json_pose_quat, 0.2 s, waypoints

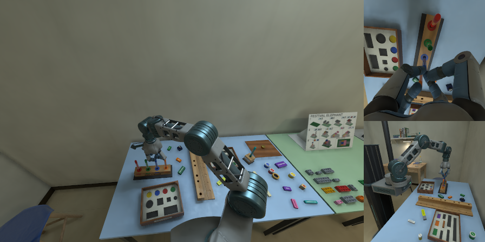R 491 288 928, 0 0 -100, 85 -53 0, 0, tips 0 -8 157, 21 0 124, 0 8 157, -21 0 125. Base. Camera 26 156 1568, 79 -6 -61, -8 -100 0
{"arm": {"position": [0.491, 0.288, 0.928], "rotation": [0.002, -0.876, -0.483, -0.001], "gripper": 0.000, "thumb": [0.000, -0.008, 0.157], "index": [0.021, 0.000, 0.124], "middle": [0.000, 0.008, 0.157], "ring": [-0.021, 0.000, 0.125]}, "base": [0.000, 0.000, 0.000]}

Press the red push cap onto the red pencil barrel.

{"arm": {"position": [0.492, 0.288, 0.931], "thumb": [0.000, -0.008, 0.156], "index": [0.021, 0.000, 0.125], "middle": [0.000, 0.007, 0.156]}}
